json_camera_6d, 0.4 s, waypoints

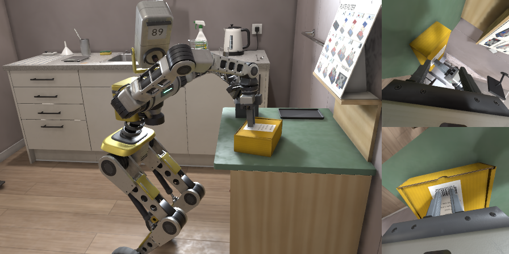R 240 -18 1274, 12 93 34, 40 -35 84, 22. L 259 -125 1406, 32 60 -73, 35 -79 -49, 70. Base. Camera 1348, -4 -93 -37
{"right": {"position": [0.240, -0.018, 1.274], "rotation": [-0.908, -0.036, 0.418, 0.403, -0.354, 0.844], "gripper": 0.022}, "left": {"position": [0.259, -0.125, 1.406], "rotation": [0.879, 0.102, 0.466, 0.354, -0.794, -0.494], "gripper": 0.070}, "base": [0.000, 0.000, 0.000]}

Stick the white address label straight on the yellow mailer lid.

{"right": {"position": [0.239, -0.009, 1.278], "rotation": [-0.908, -0.041, 0.417, 0.404, -0.354, 0.844], "gripper": 0.022}, "left": {"position": [0.275, -0.155, 1.432], "rotation": [0.879, 0.102, 0.465, 0.355, -0.792, -0.497], "gripper": 0.080}, "base": [0.000, 0.000, 0.000]}
